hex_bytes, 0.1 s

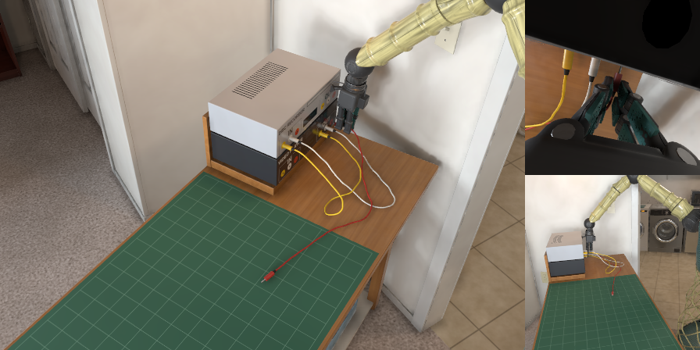R 257 1037 1360, -8 100 5, 56 0 83, 10. Camera 1105, 0 68 74, 100 0 0

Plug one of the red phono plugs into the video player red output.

7CA7F78098067EC7F8FFF
